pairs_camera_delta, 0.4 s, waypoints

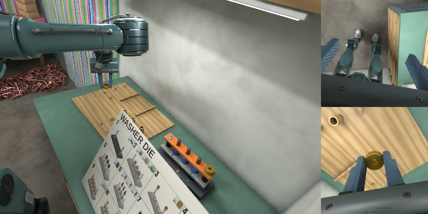R -242 -98 859, -12 77 62, -96 6 -26, 28. L -703 -345 620, -12 78 61, 94 -12 33, 110. Base. Camera 637, 12 -78 -62

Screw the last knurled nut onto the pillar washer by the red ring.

R: position x=+69 y=+36 z=-41 rotation rx=+3.2 ry=-22.4 rz=-17.5 grip=-8 | base forward=+0 left=+0 turn_left=+0.0
